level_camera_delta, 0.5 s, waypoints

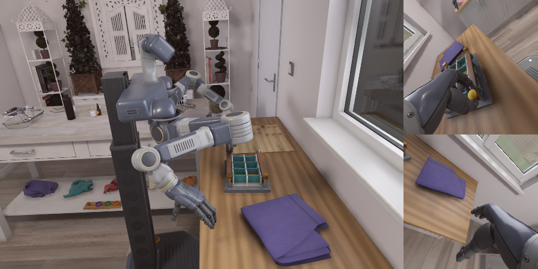R -56 553 650, 0 100 0, 99 0 -14, 96, tips 15 -12 123, 21 106 124, 4 106 125, -13 107 122, -28 104 102. L 108 661 1310, 1 100 -4, -9 5 100, 23, tips 15 -28 125, 23 -66 125, 6 -66 125, -10 -40 66, -22 -39 60. Base. Camera 755, -2 40 92, 100 5 0

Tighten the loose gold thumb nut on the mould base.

R500500500 L499501499500586501481t503469488i498514496m500514494r500500497l501500497 B500500500
